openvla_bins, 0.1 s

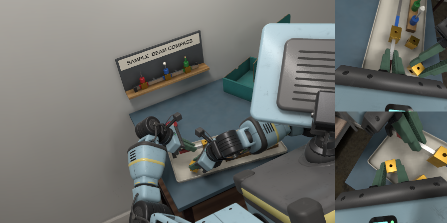R 98 191 1111, -46 43 78, 48 -62 62, 24. L 94 137 1165, 78 38 50, 22 59 -78, 7. Base. Camera 898, -17 -77 -62

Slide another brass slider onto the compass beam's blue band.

137 116 125 127 122 123 2 128 128 128 128 128 128 0 128 128 128
